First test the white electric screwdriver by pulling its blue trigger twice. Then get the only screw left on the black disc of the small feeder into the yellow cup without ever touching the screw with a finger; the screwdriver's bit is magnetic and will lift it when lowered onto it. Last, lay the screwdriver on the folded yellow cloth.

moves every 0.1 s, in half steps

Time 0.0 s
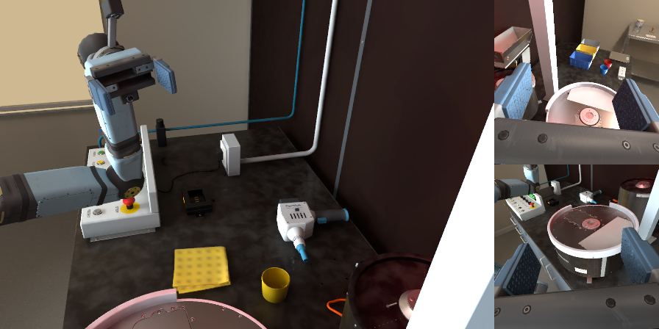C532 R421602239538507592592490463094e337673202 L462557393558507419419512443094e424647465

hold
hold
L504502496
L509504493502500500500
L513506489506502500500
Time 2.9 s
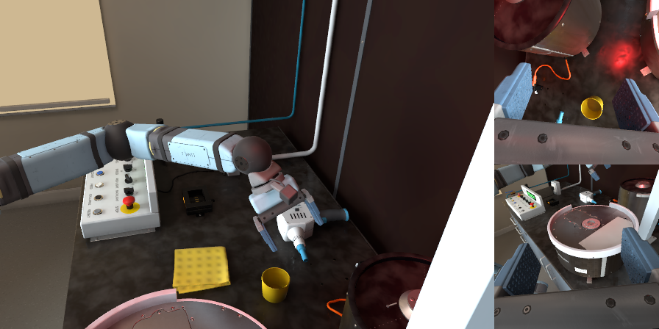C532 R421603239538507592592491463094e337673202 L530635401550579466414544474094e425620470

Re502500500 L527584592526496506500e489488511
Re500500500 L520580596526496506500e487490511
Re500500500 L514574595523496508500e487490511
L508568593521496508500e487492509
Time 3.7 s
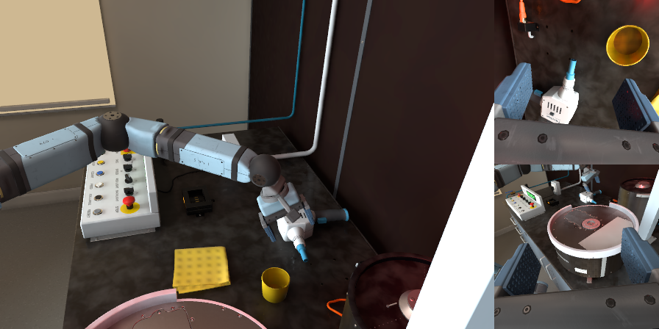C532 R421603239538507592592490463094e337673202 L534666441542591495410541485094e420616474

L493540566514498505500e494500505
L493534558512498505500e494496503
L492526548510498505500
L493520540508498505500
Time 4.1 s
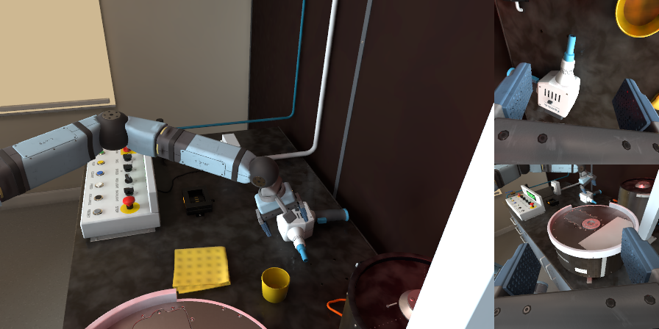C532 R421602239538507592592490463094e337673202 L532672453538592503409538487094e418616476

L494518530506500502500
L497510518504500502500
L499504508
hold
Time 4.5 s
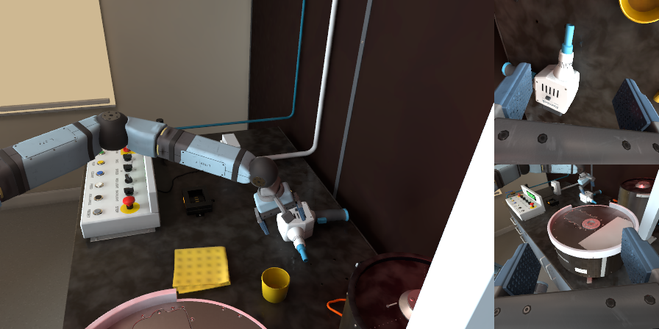C532 R421602239538507592592491463094e337673202 L531674456537593505408537487094e418616476

hold
hold
L504510504502500500486
L511522511504498500473
L520540522506498500500
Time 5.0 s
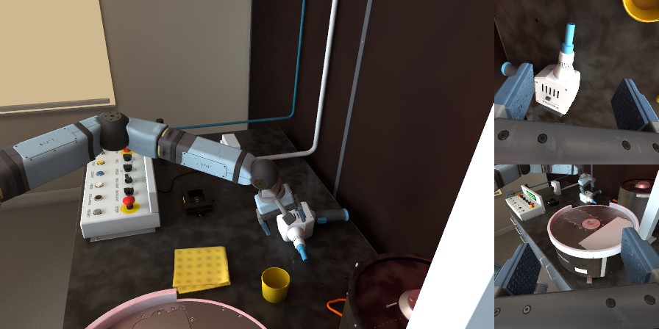C532 R421602239538507592592490463094e337673202 L532677457537593507408537487079e419616475

L528554530510498501477
L533568537512496501500e544502457
L539576541514494501500
L537572537512496501500
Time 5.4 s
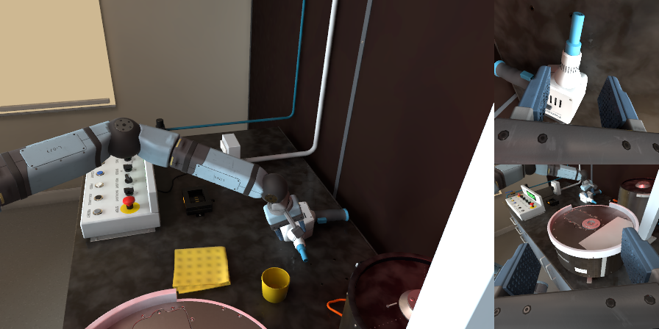C532 R421602239538507592592491463094e337673202 L540691465535592516408537488056e429618466

L532568531510496501500
L526560526508498499500
L523550518
L517540511502498500500
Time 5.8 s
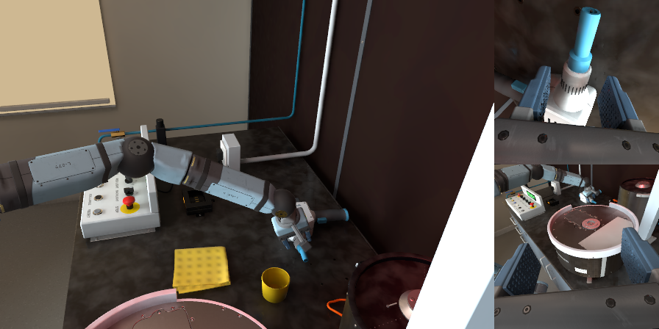C532 R421602239538507592592491463094e337673202 L546704471535591521408538489056e437625455

L511532507
L508522505
L506514504
hold
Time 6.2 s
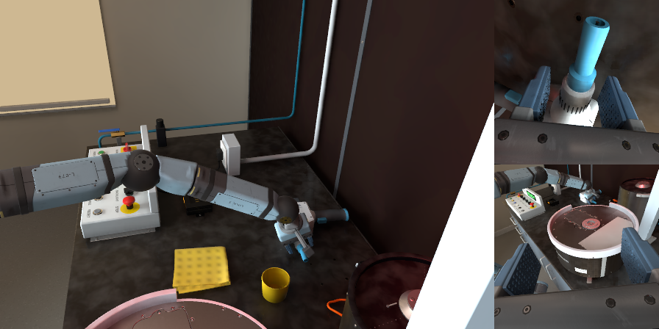C532 R421602239538507592592491463094e337673202 L548710472534591522408537488056e440630450

hold
hold
L500500500500500500460
L500500500500500500460
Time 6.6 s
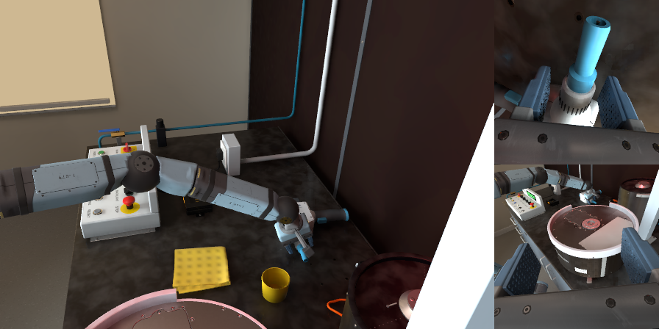C532 R421602239538507592592490463094e337673202 L548710472534591522408538488055e440630450

L500500500500500500460
L500500500500500500467
hold
hold
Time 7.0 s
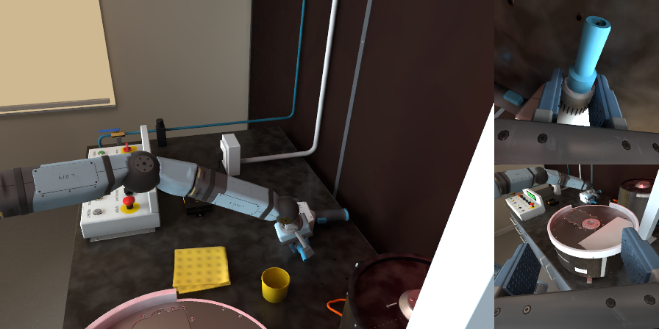C532 R421602239538507592592491463094e337673202 L548710472534591522408537487032e440630450

L494498502500506500500
L484496503500512500500
L469492508500518500500
L455490510500524500500
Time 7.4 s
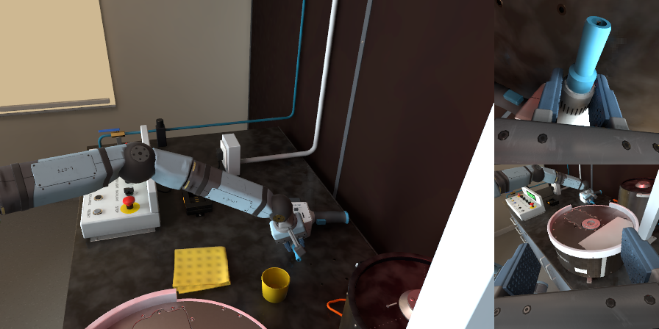C532 R422603240538507592592491463094e337673202 L543710473537591518407538498032e436628456

L443486513500528500500
L435486515502530500500
L432488517502532500500
L435488515502532500500
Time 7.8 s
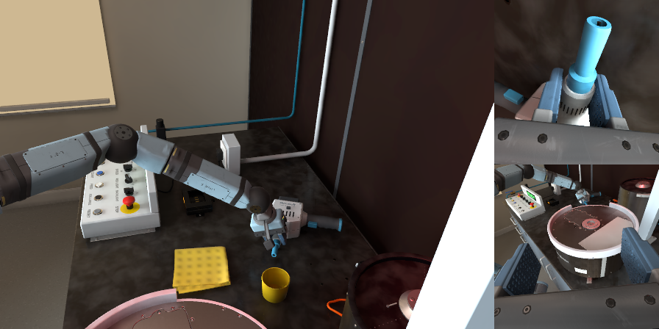C532 R422602240538507592592491463094e337673202 L531709476540591508409538519032e422623472

L435490515504532500500
L435492515504530498500
L432486517504532498500
L432484517502532500500
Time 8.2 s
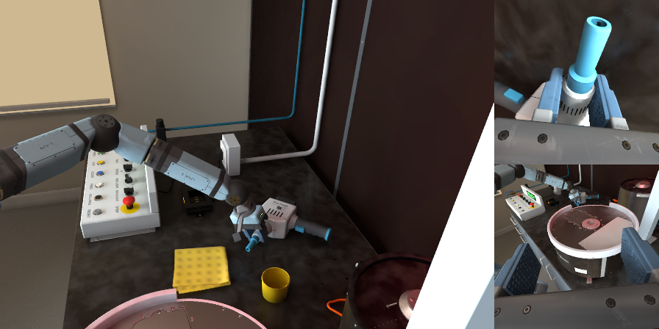C532 R422602240538507592592491463094e337673202 L515709479540592495419538545032e408622484

L433488515502532498500
L433490515504532496500
L432492517504532496500e435500531
L434492517504532496500e435504529
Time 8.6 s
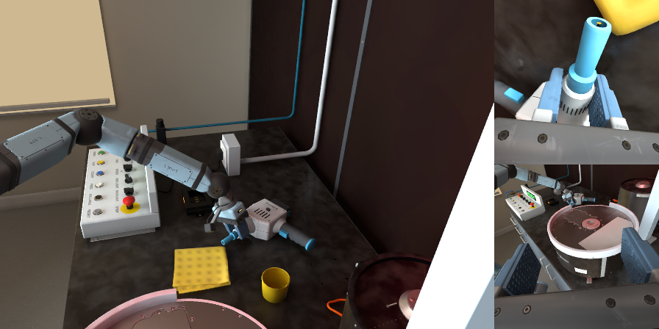C532 R422602240538507592592491463094e337673202 L500709482538591485434538565032e394621491

L434494517504532496500e440508525
L435496515502532498500e438508523
L441498513502528498500
L449502512502524498500
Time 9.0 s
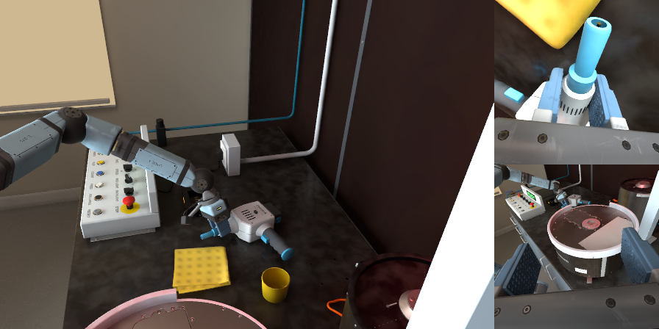C532 R422602240538507592592491463094e337673202 L487709485534591477452538579032e382623496

L463500509502516500500
L475506506502510502526
L488504503
hold
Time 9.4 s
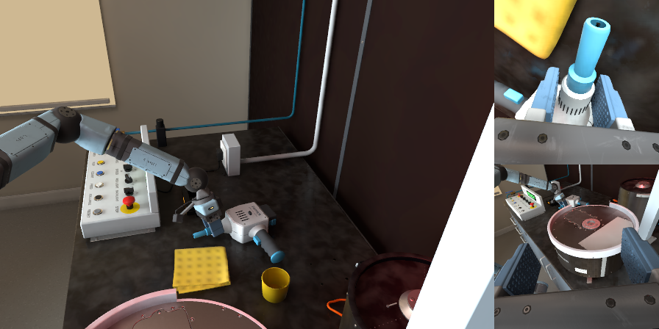C532 R421602239538507592592491463094e337673202 L482710486533591475458538582051e377623497

hold
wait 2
L500500500500500500500
hold
hold
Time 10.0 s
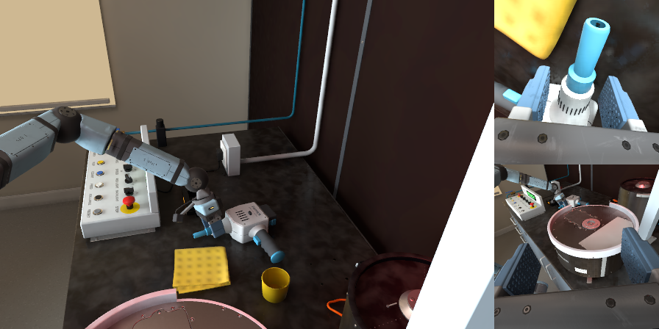C532 R421602239538507592592491463094e337673202 L482710486533591475458538582058e378623497

L496488504500500500508
L491474507
L489462509500496502500
L495452508500492502500
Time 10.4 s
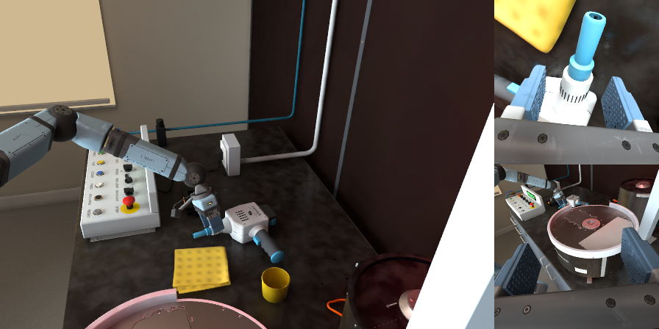C532 R421602239538507592592490463094e337673202 L481705487532591475456538582066e374622498

L506450504500484504500e488496503
L516454497497476508500
L527464492497470510500
L535474487499468512500
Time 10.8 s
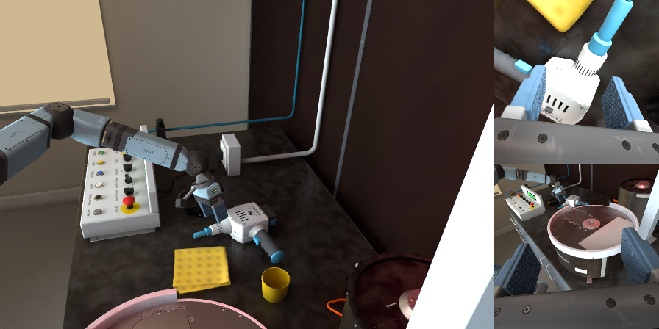C532 R421602239538507592592490463094e337673202 L484695487531593480441536573066e374620498

L539476485499466512500
L539476485497464510500
L539476487497464510500
L537480487499464512503
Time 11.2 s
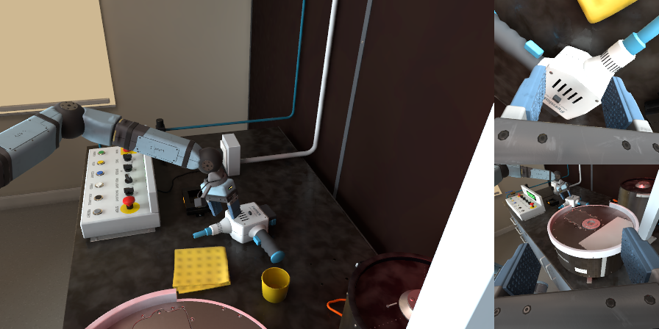C532 R421602239538507592592490463094e337673202 L492690484528595486421531553066e383619495

L535484487499464512500
L535488489499466510504
L533496491497466510500
L531502492497464512500
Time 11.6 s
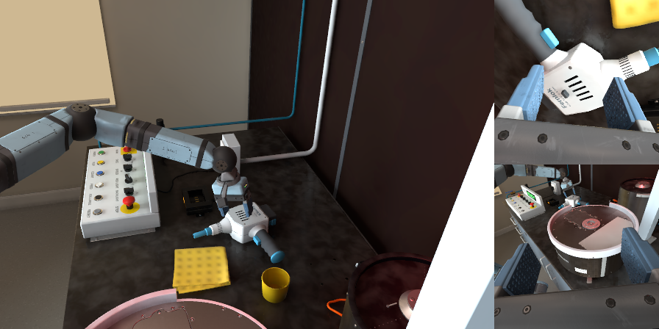C532 R421602239538507592592490463094e337673202 L500687481523597491407524529070e393619492

L529504492499464512500
L529504492499466510503
L529504492499466510500
L529504492499464510500
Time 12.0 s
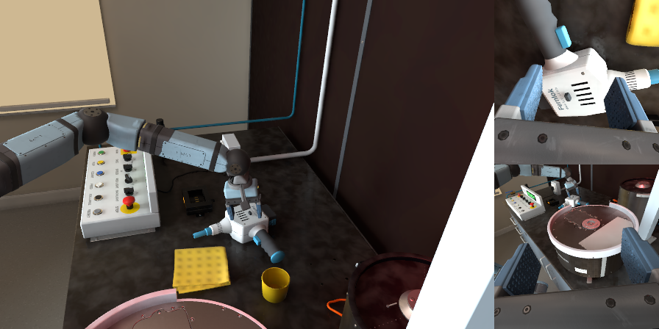C532 R421602239538507592592490463094e337673202 L507688480516599495401516503073e402620487

L529504490497464512500
L529504490497464512503
L529504490499466510500
L529504492499466510500
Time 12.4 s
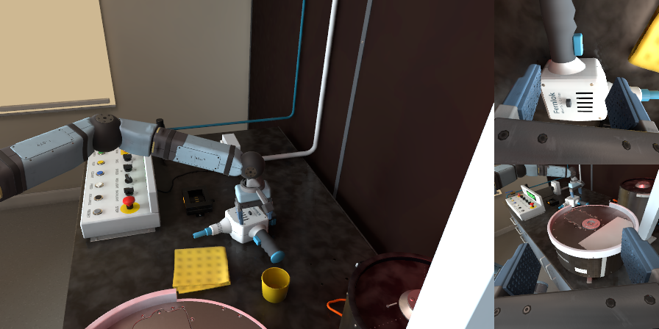C532 R421602239538507592592491463094e337673202 L513689478508600497403507475076e412621481

L525502494499468510500
L523502494499474508500
L516502495500482506500
L508502497500488504500e513496489
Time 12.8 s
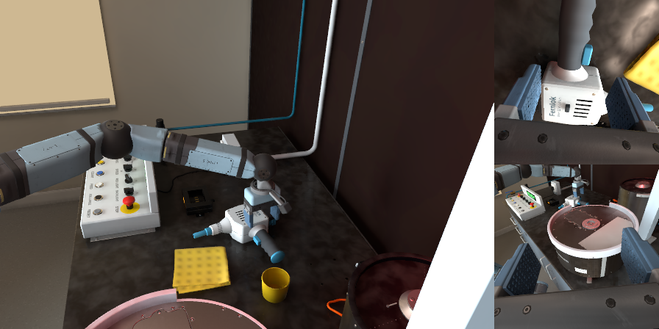C532 R421602239538507592592491463094e337673202 L518690477502600497410501456076e419623475

L504502498e504492494
hold
L500500500
hold
L500502500500500500497
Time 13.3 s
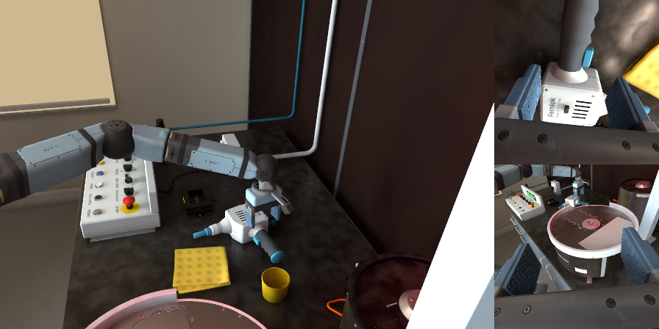C532 R421602239538507592592491463094e337673202 L518690476502600497411500454076e420622474

L500510500
L502522498500500500496
L504540496
L506554497
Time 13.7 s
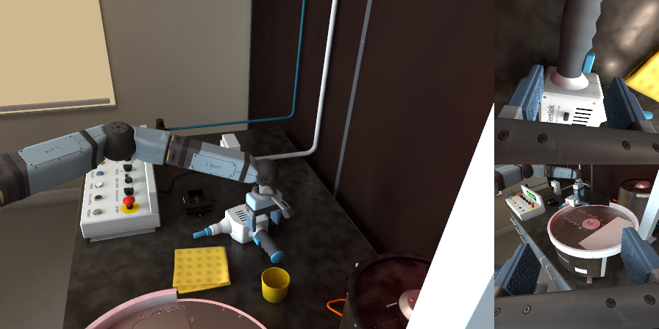C532 R421602239538507592592490463094e337673202 L519693476502600497411500454070e421623473

L504564498
L504564498
L504554498
L502540498
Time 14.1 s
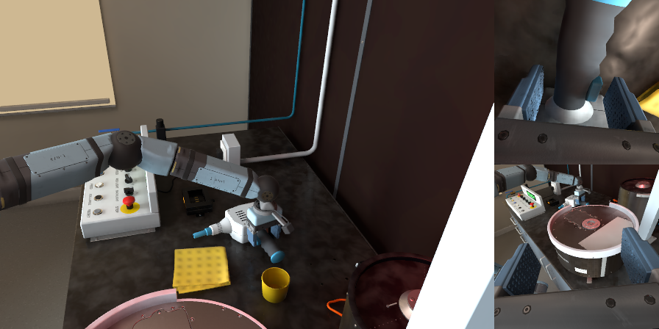C532 R421602239538507592592491463094e337673202 L520708476501600497411500454070e426627469

L500526500
L500514500
hold
hold
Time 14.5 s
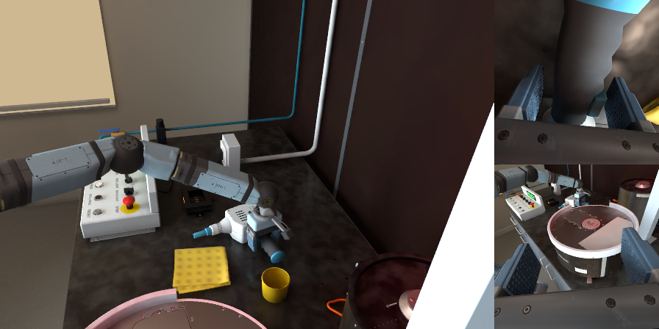C532 R421602239538507592592490463094e337673202 L520712476502600497411500454070e427629467

L500500500500500500460
L500500500500500500460
L500500500500500500460
L500500500500500500460
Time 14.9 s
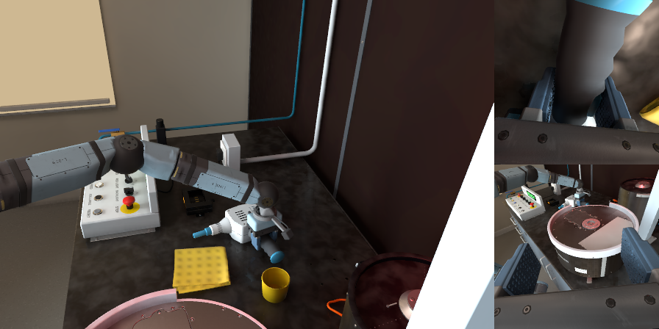C532 R421602239538507592592491463094e337673202 L520712476502600497411500454045e427629467

L500500500500500500490
L500500500500500500490
L500500500500500500490
hold
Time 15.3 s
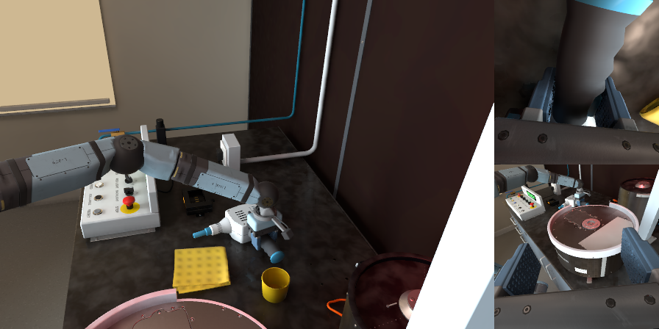C532 R421602239538507592592491463094e337673202 L520712476502600497411500454044e427629467

hold
hold
hold
L500500500500500500514
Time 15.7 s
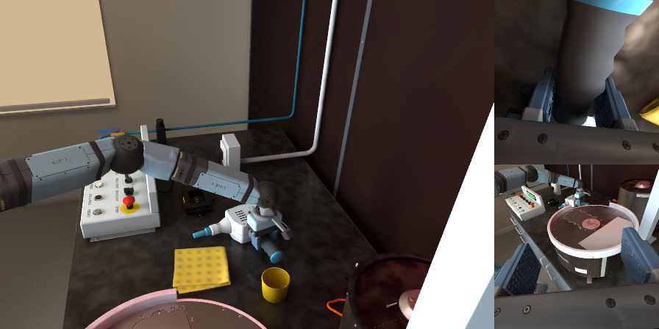C532 R421602239538507592592491463094e337673202 L520712476502600497411500454045e427629467

hold
hold
L500500500
L500500500500500500460
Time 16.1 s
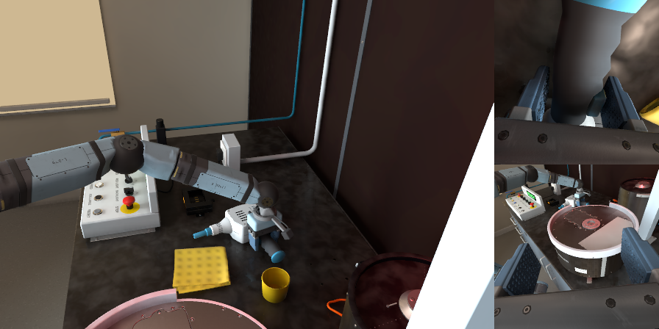C532 R421602239538507592592491463094e337673202 L520712476502600497411500454058e427629467

L500500500500500500460
L500500500500500500460
L498500500500500500460
L498500500500500500490
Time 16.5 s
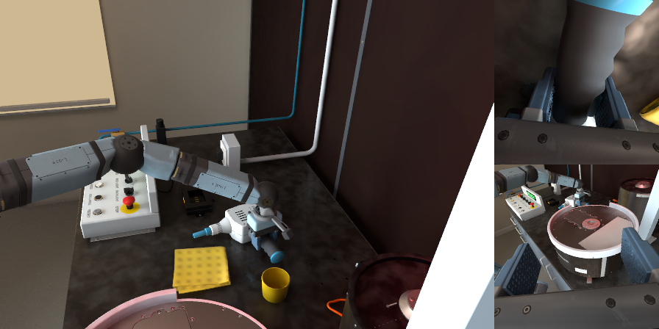C532 R421602239538507592592491463094e337673202 L520712476502600497411500454045e427629468

L498500500500500500490
L500500500500500500490
hold
hold
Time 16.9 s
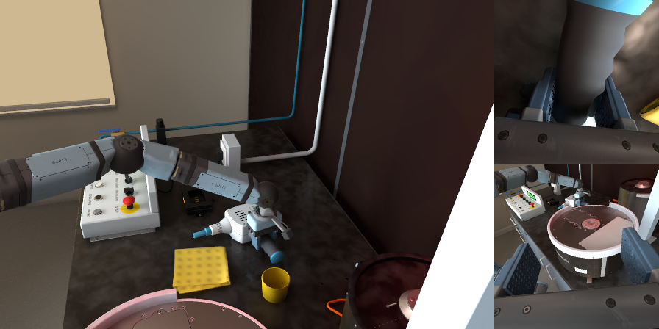C532 R421602239538507592592490463094e337673202 L520712476502600497411500454044e427629467

hold
hold
L500500500500500500516
hold
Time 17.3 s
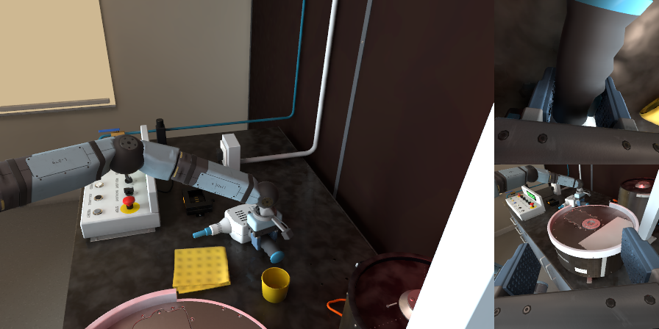C532 R421602239538507592592491463094e337673202 L520712476502600497411500454044e427629468

hold
hold
hold
L503502492496500502500
